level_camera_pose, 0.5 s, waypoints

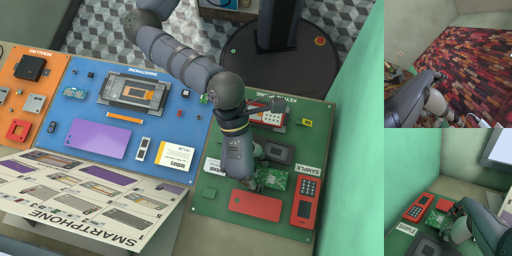R 57 777 179, 44 89 -13, -28 0 -96, 24, tips 15 20 124, 15 74 125, 6 43 68, -10 41 60, -21 40 54. L 522 519 314, -40 -5 -91, -86 36 36, 96, tips 15 12 123, 21 -106 124, 4 -106 125, -13 -107 122, -28 -104 102. Camera 804, -12 93 36, 99 13 0
R514694295544589487472500404024t500500500i500500500m500500500r500500500l500500500 L630630328460495409414536536096t500500500i500500500m500500500r500500500l500500500

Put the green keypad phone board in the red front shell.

R515688310543589488473500404009t500506499i500493499m500501499r500501498l500501499 L630630329
